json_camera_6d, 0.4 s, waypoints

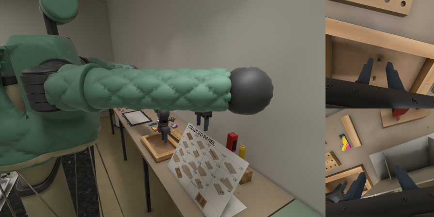R 227 101 986, 2 94 35, 34 32 -88, 66. L 12 230 1251, 4 93 36, 45 30 -84, 31. Base. Camera 1515, -3 -93 -36
{"right": {"position": [0.227, 0.101, 0.986], "rotation": [0.942, -0.140, 0.306, 0.336, 0.325, -0.884], "gripper": 0.066}, "left": {"position": [0.012, 0.230, 1.251], "rotation": [0.891, -0.194, 0.410, 0.451, 0.301, -0.840], "gripper": 0.031}, "base": [0.000, 0.000, 0.000]}

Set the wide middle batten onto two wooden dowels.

{"right": {"position": [0.227, 0.101, 0.986], "rotation": [0.942, -0.140, 0.306, 0.336, 0.325, -0.884], "gripper": 0.066}, "left": {"position": [0.084, 0.195, 1.222], "rotation": [0.896, -0.187, 0.404, 0.444, 0.310, -0.841], "gripper": 0.059}, "base": [0.000, 0.000, -0.001]}
